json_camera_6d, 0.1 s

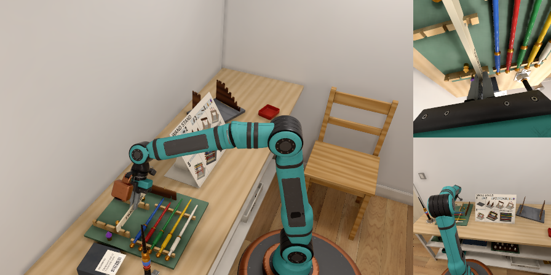R -293 275 1506, -19 96 19, 93 24 -27, 5. Camera 2004, 2 -80 -60
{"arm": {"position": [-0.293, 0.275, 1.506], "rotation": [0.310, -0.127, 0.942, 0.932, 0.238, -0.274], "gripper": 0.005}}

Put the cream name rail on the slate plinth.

{"arm": {"position": [-0.294, 0.263, 1.501], "rotation": [0.314, -0.126, 0.941, 0.930, 0.240, -0.278], "gripper": 0.000}}
